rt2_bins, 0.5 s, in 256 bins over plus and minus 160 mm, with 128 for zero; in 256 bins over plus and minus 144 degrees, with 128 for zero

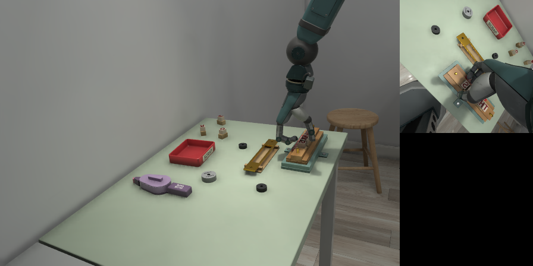R 175 -373 63, -23 48 -85, 34 -78 -53, 26, tips 15 31 124, 23 71 100, 5 73 105. Base. Camera 960 69 473, -62 -68 -39, -71 70 -10

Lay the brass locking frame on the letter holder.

0 162 69 161 109 119 124 185 128 128 128 128 128 128 128 128 128 128 128 128
